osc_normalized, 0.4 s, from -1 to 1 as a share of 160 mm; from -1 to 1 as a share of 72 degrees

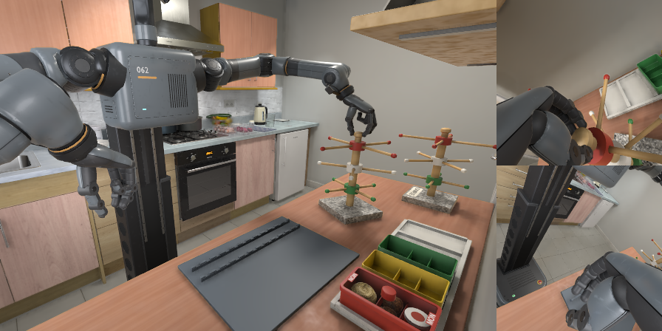R 387 -298 258, 0 0 -100, -40 91 0, 22, tips 17 28 123, 25 67 125, 6 66 125, -13 40 66. L 586 490 320, 1 6 -100, -98 -20 -2, 24, tips 16 -26 124, 25 -66 124, 6 -67 124, -13 -42 57. Base. Camera 872 -457 474, -62 72 -30, 76 65 0

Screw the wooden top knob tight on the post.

[0.000, 0.000, 0.000, 0.000, 0.000, 0.000, 0.54, 0.000, 0.000, 0.000, 0.000, 0.000, 0.000, 0.000, 0.000, 0.000, 0.000, 0.000, 0.000, 0.001, 0.001, 0.002, 0.002, 0.000, 0.030, 0.42, -0.019, 0.163, 0.050, 0.006, -0.089, 0.023, 0.000, -0.089, 0.026, 0.000, 0.000, 0.000, 0.000, 0.000, 0.000]
